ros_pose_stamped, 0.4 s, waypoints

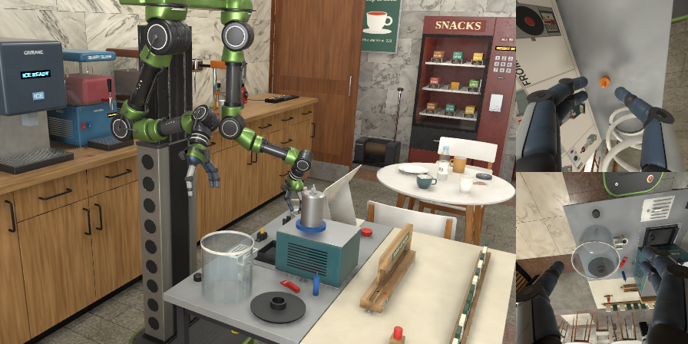R 268 -285 1094, 18 0 -98, 3 100 0, 111, tips 0 -65 146, 12 64 147, -12 63 146. L 329 337 835, 16 -4 -99, -94 30 -16, 38, tips 0 27 145, 12 -28 146, -12 -28 146. Base. Camera 1189 -1554 1623, -47 84 -29, 87 50 3
right_pose: {position: {x: 0.2679, y: -0.2848, z: 1.0936}, orientation: {x: 0.015, y: 0.996, z: 0.000, w: 0.089}}
right_gripper: {position: 0.1115}
right_thumb: {thumb_x: 0.0000, thumb_y: -0.0649, thumb_z: 0.1456}
right_index: {index_x: 0.0115, index_y: 0.0639, index_z: 0.1467}
right_middle: {middle_x: -0.0115, middle_y: 0.0633, middle_z: 0.1465}
left_pose: {position: {x: 0.3295, y: 0.3370, z: 0.8352}, orientation: {x: -0.589, y: 0.804, z: -0.063, w: 0.052}}
left_gripper: {position: 0.0384}
left_thumb: {thumb_x: 0.0000, thumb_y: 0.0273, thumb_z: 0.1449}
left_index: {index_x: 0.0115, index_y: -0.0285, index_z: 0.1463}
left_middle: {middle_x: -0.0115, middle_y: -0.0280, middle_z: 0.1464}
base: {forward: 0.0000, left: 0.0000, turn_left: 0.000}

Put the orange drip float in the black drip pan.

right_pose: {position: {x: 0.2682, y: -0.2857, z: 1.0933}, orientation: {x: 0.014, y: 0.996, z: 0.000, w: 0.087}}
right_gripper: {position: 0.1120}
right_thumb: {thumb_x: 0.0000, thumb_y: -0.0652, thumb_z: 0.1459}
right_index: {index_x: 0.0115, index_y: 0.0643, index_z: 0.1466}
right_middle: {middle_x: -0.0115, middle_y: 0.0637, middle_z: 0.1464}
left_pose: {position: {x: 0.3257, y: 0.3464, z: 0.8305}, orientation: {x: -0.601, y: 0.796, z: -0.055, w: 0.046}}
left_gripper: {position: 0.0201}
left_thumb: {thumb_x: 0.0000, thumb_y: 0.0201, thumb_z: 0.1434}
left_index: {index_x: 0.0115, index_y: -0.0228, index_z: 0.1455}
left_middle: {middle_x: -0.0115, middle_y: -0.0213, middle_z: 0.1449}
